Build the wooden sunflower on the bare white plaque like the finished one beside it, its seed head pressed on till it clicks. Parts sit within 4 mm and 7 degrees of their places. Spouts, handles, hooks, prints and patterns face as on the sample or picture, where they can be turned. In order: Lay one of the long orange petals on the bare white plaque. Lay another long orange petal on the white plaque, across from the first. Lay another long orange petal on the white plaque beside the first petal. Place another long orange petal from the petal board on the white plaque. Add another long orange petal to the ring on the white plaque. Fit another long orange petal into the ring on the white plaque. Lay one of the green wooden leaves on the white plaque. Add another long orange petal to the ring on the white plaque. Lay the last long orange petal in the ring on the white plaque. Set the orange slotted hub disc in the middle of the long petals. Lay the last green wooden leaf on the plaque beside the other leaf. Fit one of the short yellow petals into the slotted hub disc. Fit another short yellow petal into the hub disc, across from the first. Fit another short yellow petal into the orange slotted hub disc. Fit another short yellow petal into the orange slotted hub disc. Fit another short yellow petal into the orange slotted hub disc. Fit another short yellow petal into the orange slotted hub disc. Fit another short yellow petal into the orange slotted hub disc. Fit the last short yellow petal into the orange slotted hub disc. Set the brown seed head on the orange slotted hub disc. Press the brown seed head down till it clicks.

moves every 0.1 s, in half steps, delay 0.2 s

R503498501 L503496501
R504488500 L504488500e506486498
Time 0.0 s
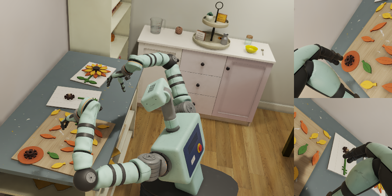C534 R477727600500600500410500543081t513490603i518589604m503590605e551701641 L436737517500600500590500457080t513510603i518411604m503410605e463730442

R507468497501500502500e506474493 L507468497501500502500e520458490
R511452496e513454490 L509450496e525438488
R509446496501500502500e513446488 L509444496501500502500e523434493
R504454500e506452489 L504452500e516442498
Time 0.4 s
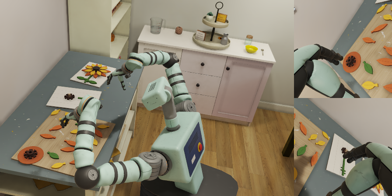C534 R479719599499600501410499543081t513490603i518589604m503590605e553695639 L437729516499600500590501457080t513510603i518411604m503410605e467722441

R495468504e503460492 L497468503e511452500
R491486506499500498500e500472496 L493488505499500498500e508466499
R493500505e496490500 L493500505499500498500e503486501
hold
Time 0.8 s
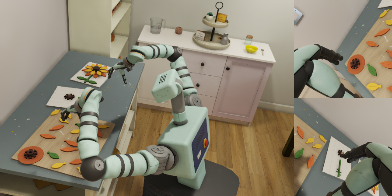C534 R478713600500600501410500543081t513490603i518589604m503590605e555686637 L437723516500600500590500457080t513510603i518411604m503410605e471710439

R502498499
hold
L506494498
L504496500
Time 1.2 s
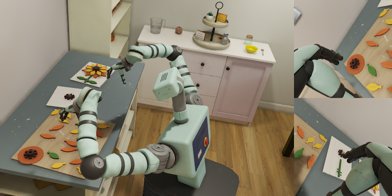C534 R477714600500600501410500543081t513490603i518589604m503590605e554686637 L436724517500600500590500457080t513510603i518411604m503410605e470710439

L500496506503498501500
L494498517508498503500
L489502532513498506500e493502509
R503498501 L485504547519496510500e491500515
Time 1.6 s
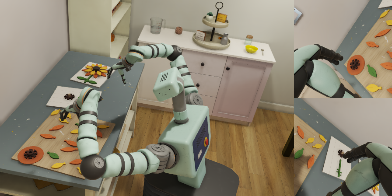C534 R477714600500600501410500543081t513490603i518589604m503590605e554686637 L435724520498600504591503458080t513510603i518411604m503410605e470711440

L481504559527496513500e487504520
L479504571532500515500e485508521
L482502583535506518500e483508526
L486500594539512521500e481508529
